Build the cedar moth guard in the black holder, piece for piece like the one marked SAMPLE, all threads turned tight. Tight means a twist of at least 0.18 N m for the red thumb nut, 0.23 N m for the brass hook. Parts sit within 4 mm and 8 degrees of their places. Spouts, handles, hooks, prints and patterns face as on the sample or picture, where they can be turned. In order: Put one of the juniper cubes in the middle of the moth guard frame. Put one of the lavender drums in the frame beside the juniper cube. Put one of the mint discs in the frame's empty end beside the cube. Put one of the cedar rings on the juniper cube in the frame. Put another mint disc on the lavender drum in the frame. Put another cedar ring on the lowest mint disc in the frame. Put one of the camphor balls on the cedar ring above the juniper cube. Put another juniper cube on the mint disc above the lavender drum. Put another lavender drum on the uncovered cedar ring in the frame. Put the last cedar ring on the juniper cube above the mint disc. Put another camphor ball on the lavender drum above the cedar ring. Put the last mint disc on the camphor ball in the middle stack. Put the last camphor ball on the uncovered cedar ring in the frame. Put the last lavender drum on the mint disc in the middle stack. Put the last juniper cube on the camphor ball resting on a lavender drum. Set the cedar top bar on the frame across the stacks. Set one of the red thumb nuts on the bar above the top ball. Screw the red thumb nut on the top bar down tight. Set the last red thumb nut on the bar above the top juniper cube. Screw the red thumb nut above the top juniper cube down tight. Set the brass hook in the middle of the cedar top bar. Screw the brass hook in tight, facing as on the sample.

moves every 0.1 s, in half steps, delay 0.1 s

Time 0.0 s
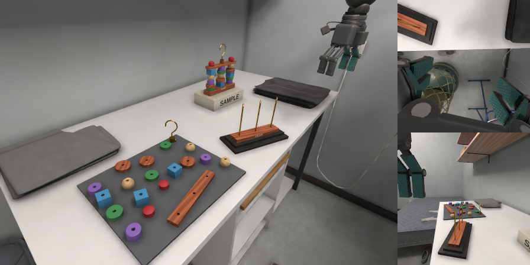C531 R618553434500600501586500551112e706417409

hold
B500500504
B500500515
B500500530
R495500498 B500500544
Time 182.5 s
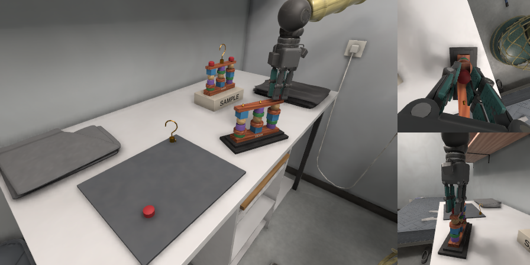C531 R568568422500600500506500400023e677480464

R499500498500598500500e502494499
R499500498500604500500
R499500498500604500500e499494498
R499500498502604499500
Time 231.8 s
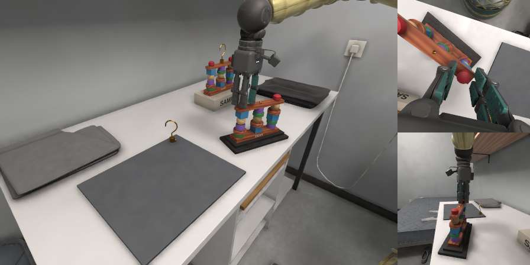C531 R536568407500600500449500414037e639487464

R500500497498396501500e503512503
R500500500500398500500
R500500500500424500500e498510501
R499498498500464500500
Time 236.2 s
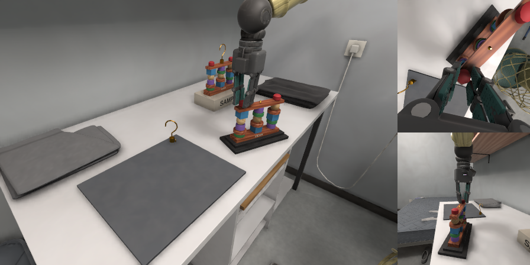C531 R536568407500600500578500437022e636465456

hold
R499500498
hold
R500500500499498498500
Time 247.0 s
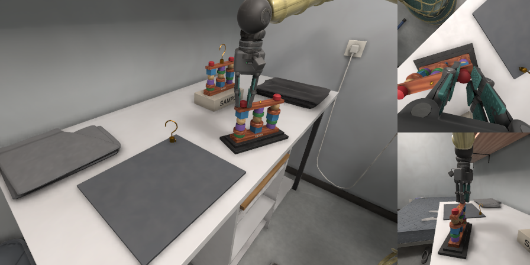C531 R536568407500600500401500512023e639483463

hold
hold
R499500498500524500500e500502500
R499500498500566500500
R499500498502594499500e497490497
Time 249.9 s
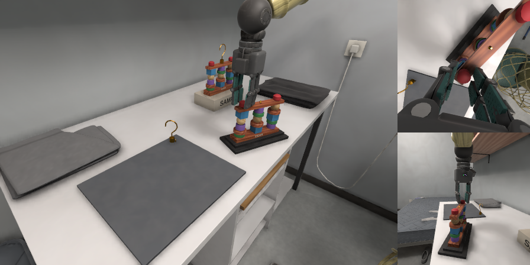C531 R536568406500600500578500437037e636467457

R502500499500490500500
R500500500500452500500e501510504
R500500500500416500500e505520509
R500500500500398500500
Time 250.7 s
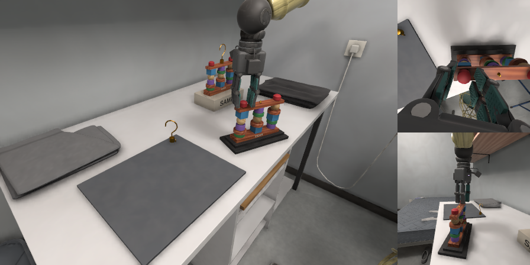C531 R536568407500600500594500533037e637473460

R500500500498396501500e504522507
R499498498500394500500
R499500498500394500500e500518506
R499498498500396500500
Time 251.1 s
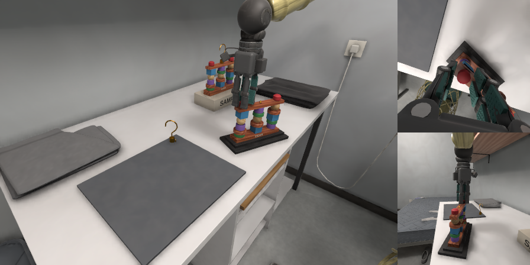C531 R536568406500600500543500590037e638476461

R500500500500394500500e504518507
R500500500500394500500
R500500500498396501500e505518506
R499498498498396501500
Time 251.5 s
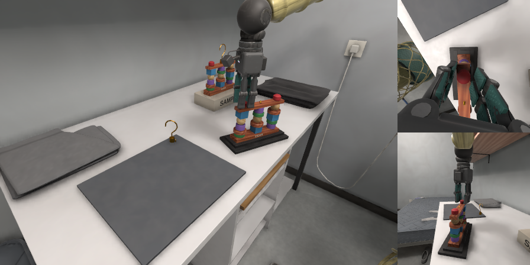C531 R536568407500600500467500594037e638480462

R502500499500394500500e502516506
R500500497500394500500
R499500498500396500500e501514504
R500500500500408500500
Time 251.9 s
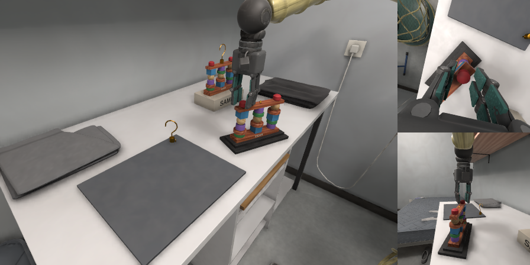C531 R536568406500600500410500544037e638482463

R502500499500446500500
hold
R499498498
R500498500500500500476
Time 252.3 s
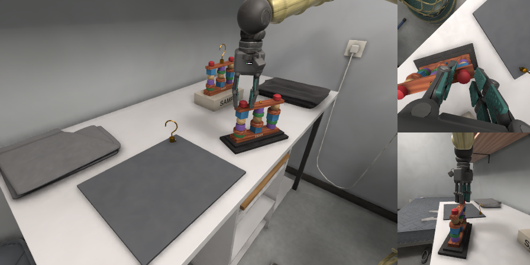C531 R536568406500600500401500512037e638483463

hold
hold
R499500498
R499500498500512500500
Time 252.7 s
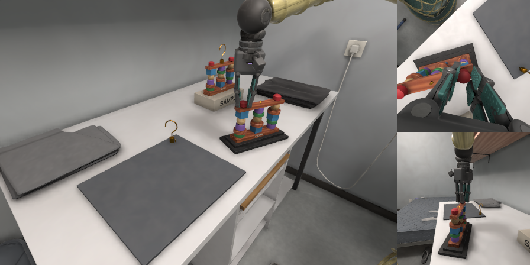C531 R536568407500600500401500512023e639483463

R499500498500548500500e500500500
R499500498500578500500
R499500498500592500500e502492499
R499500498500594500500
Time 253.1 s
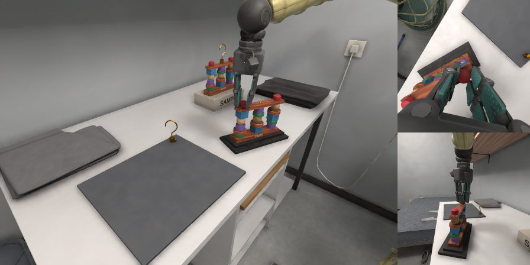C531 R536568407500600500413500549023e639482463

R499500498502596499500e497490497
R499500498502594499500
R499500498502594499500e497488497
R499502498500594500500
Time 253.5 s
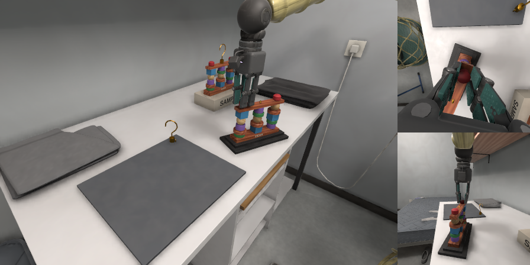C531 R536568407500600500466500594023e638479462

R499502498500594500500e499488496
R499502498502584499500
R499502498502548499500
R500502500500516500500
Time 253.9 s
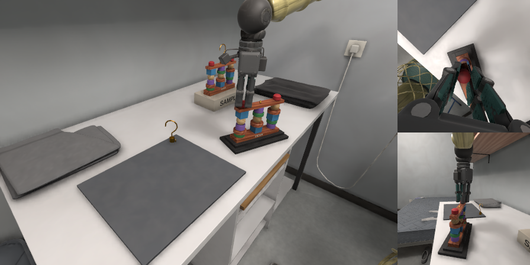C531 R536568406500600500528500596023e638476461

hold
hold
hold
R499502498502534499500e497500500
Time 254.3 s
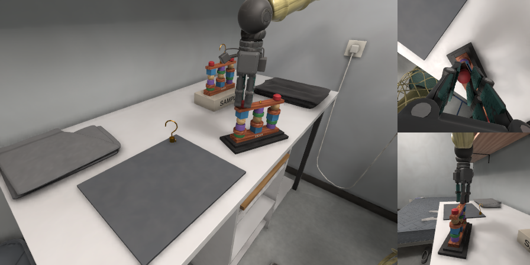C531 R536568407500600500531501595023e638476461

R499502498502570499500
R499502498502586499500e497488497
R499502498502586499500
R500502500502586499500e496486495
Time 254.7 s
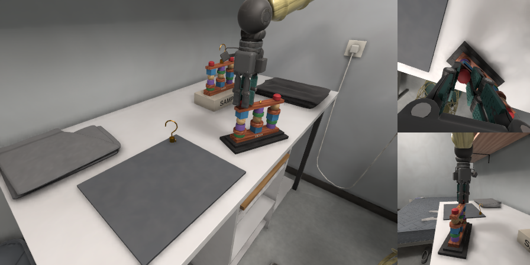C531 R536568406500600500572500569023e638474460

R500502500502582499500
R500502500500552497500
hold
hold
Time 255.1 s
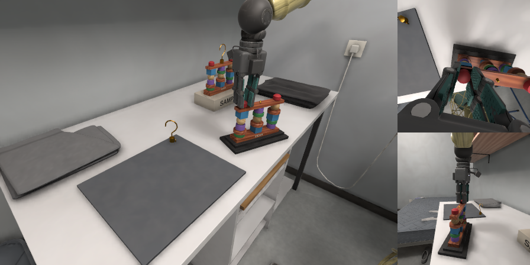C531 R536568407499600500595501530023e637472460

R499502498500500500500
hold
hold
R499502498502534499500e497502500
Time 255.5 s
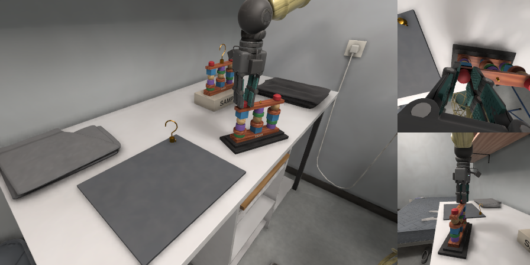C531 R536568407500600500596500529023e637472460

R499502498502568499500
R500502500500580500500
R500502500500582500500e496484493
R499502498500582497500
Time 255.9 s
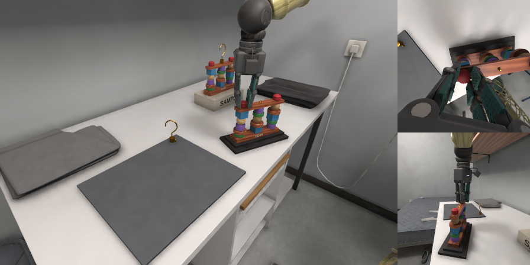C531 R536568407499600500599501483023e637469458

R499502498499576498500e495488494
R499502498500550500500
hold
hold
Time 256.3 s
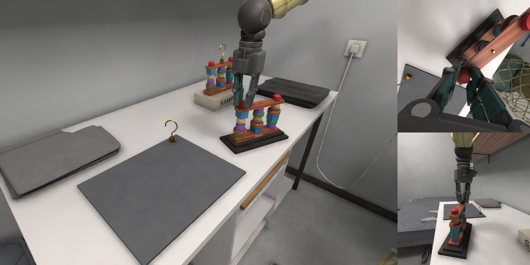C531 R536568407500600500583500444023e636467457

R499502498500502500500
R499502498500502500513
hold
R499502498500500500500
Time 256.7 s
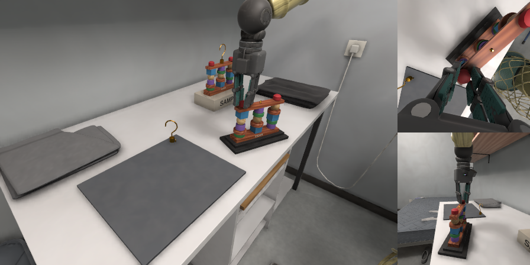C531 R536568407500600500582500442023e636467457

hold
hold
R499500498
R499498498500492500500
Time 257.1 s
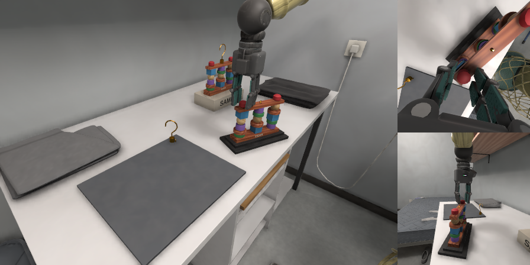C531 R536569407500600500582500442036e636467457

R502498499500458500500e502512506
R500500500500420500500
R500500500500404500500e506522510
R500498500500400500500
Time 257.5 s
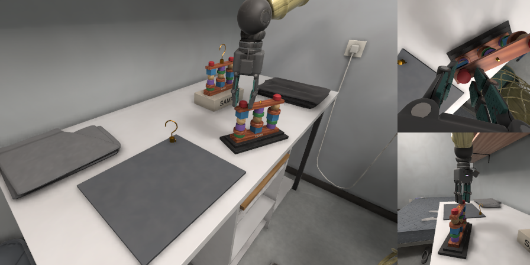C531 R536569407500600500599500487036e637470459

R500498497500400500500e505520509
R500500497500400500500
R500500500498398501500e504520507
R498498501498406501500
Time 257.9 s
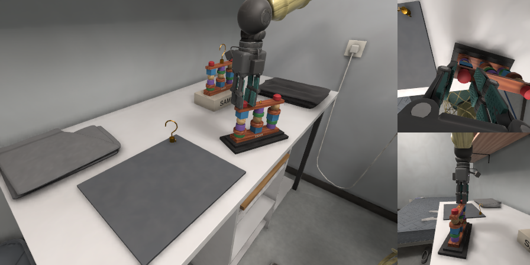C531 R536568406500600500581500559036e637474460

R500500500500442500500e501512504
R500500497500478500500
hold
R500500500500500500476
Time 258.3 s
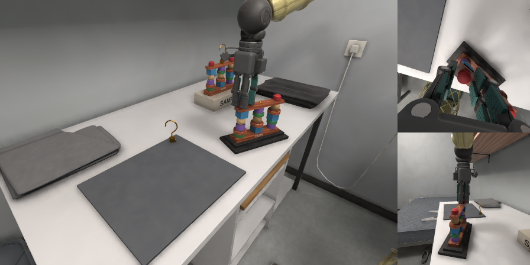C531 R536568406500600500563500578036e638475461

R500500500
hold
hold
R499498498500508500500
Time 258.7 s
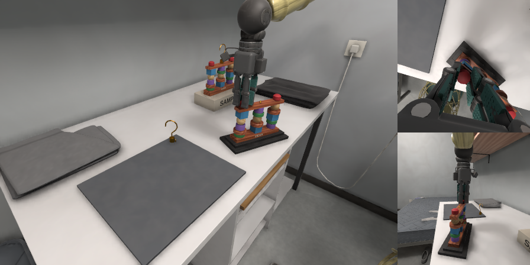C531 R536569407500600500563500578023e638475461

R499498498502544499500
R499500498502582499500e496486495
R500500497500602500500
R499500498500602500500e498486494
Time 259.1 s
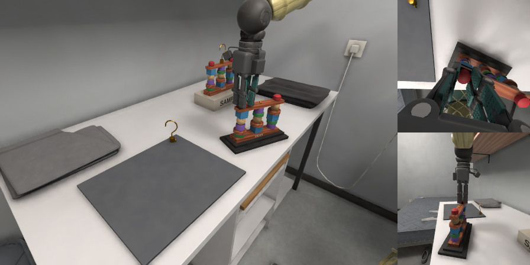C531 R536569407500600500592500539023e637473460

R499500498500566500500
R499500498500526500500
hold
R499500498500504500500
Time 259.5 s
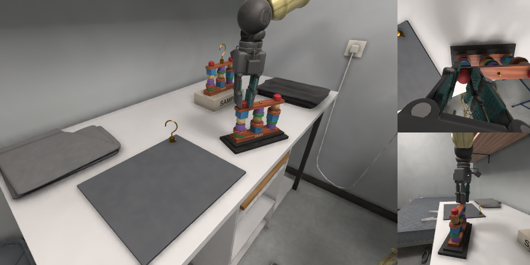C531 R536569407500600500599500512023e637471459

R499500498500502500514
R499500498500502500500
hold
hold
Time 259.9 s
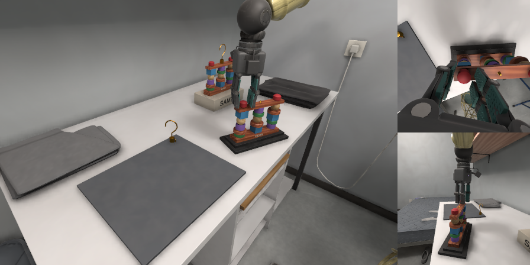C531 R536569406500600500599500511037e637471459

hold
hold
R500486500
R497470500
R477456498
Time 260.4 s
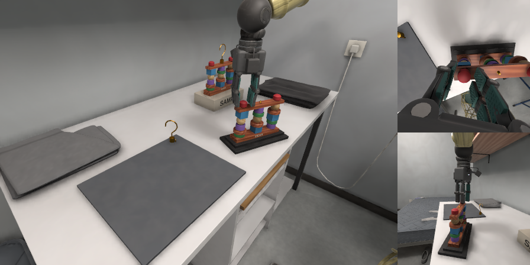C531 R536566407500600500599500510037e638470459

R452456496500498500500e470484486
R429474498500490500500e443496483
R419502498500476500496e429506482
R415516499500456500500e423514482
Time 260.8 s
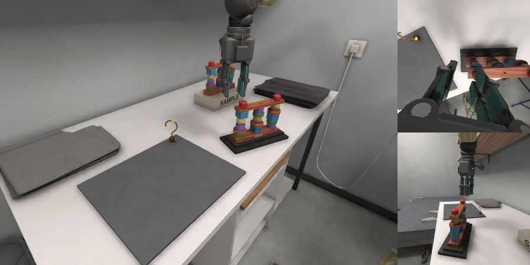C531 R523560406500600500598500519032e627468455

R415522499500438500500e425524483
R416522498500430503500e429530485
R416524498500426503500e430534483
R416524498500424503500e431536481
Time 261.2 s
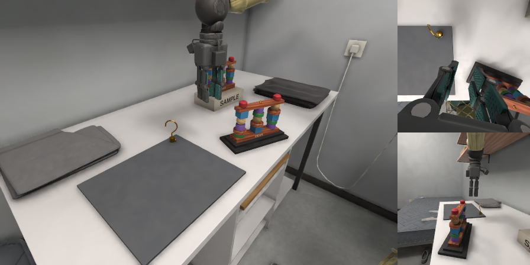C531 R504565406500600500577500563033e611474452

R416524498501424502500e429536476
R418524500501424502500e431538475
R419528498500428503500e437540475
R429536500500444503500e442538476
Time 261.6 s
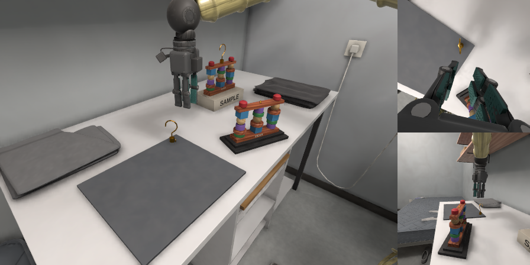C531 R487570406501600500533500594033e596483446

R442538500501462502500e452534478
R462536499501480502500
R480530499501492502500
R496518501
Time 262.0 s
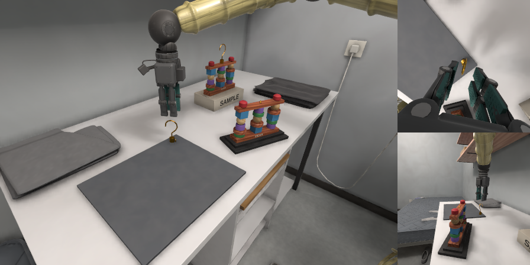C531 R478577406501600500515500599033e589488443

R500506500
hold
hold
R502516499
